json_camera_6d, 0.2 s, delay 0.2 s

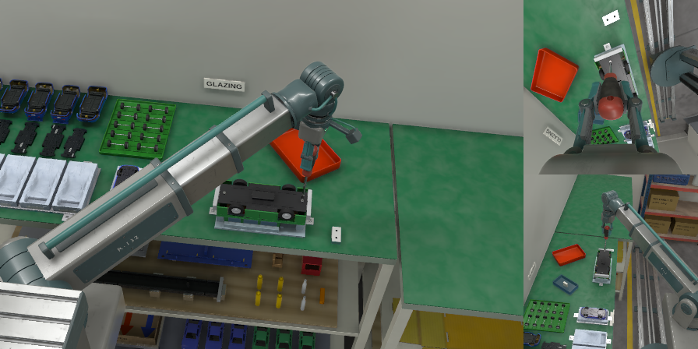R 111 -37 1520, -5 67 74, -41 67 -63, 28. Base. Camera 1337, 5 -67 -74
{"arm": {"position": [0.111, -0.037, 1.520], "rotation": [0.911, 0.337, -0.236, -0.408, 0.665, -0.626], "gripper": 0.028}, "base": [0.000, 0.000, 0.000]}

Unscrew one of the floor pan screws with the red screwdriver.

{"arm": {"position": [0.108, -0.037, 1.519], "rotation": [0.076, 0.745, -0.663, -0.996, 0.022, -0.089], "gripper": 0.023}, "base": [0.000, 0.000, 0.000]}
